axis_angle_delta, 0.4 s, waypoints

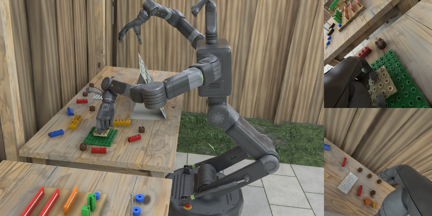R 498 -147 354, 0 0 -100, 100 1 0, 96, tips 15 -12 123, 21 106 124, 4 106 125, -13 107 122, -28 104 102. L 521 368 25, 0 0 -100, 1 -100 0, 20, tips 17 -23 107, 17 -70 107, 6 -45 63, -10 -43 56, -22 -42 51. Base. Camera 136 1692 724, 8 -92 -38, -99 -11 6

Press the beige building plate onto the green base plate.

right position: 0.0 0.0 0.0
left position: 0.1 0.2 -1.2; rotation: 0.11 -0.28 -0.95 2.0; gripper: 0.5; thumb: 0.1 -0.6 -0.2; index: 0.1 0.6 -0.2; middle: 0.0 0.0 0.0; ring: 0.0 0.0 0.0; little: 0.0 0.0 0.0
base: 0.0 0.0 0.0
